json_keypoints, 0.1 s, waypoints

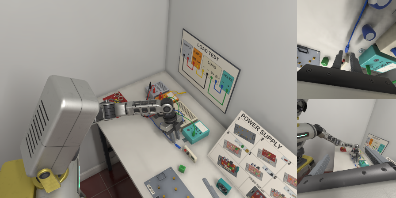R 424 -140 1271, -17 98 -7, 90 18 40, 110. L 542 287 905, 19 -32 -93, 86 51 0, 24. Base. Camera 253 -402 1961, 14 68 -72, 98 -20 0
{"right": {"points": [443.9, -258.0, 1279.0, 365.1, -152.0, 1244.9, 482.0, -128.2, 1296.5]}, "left": {"points": [518.4, 325.8, 1015.9, 560.5, 298.7, 904.6, 522.8, 276.2, 904.5]}, "base": [0.0, 0.0, 0.000]}

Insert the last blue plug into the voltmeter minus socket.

{"right": {"points": [443.1, -258.9, 1279.5, 364.4, -152.8, 1245.4, 481.3, -129.1, 1297.0]}, "left": {"points": [525.2, 314.4, 986.1, 566.9, 288.6, 874.4, 529.0, 266.4, 874.0]}, "base": [-0.4, 0.0, 0.000]}
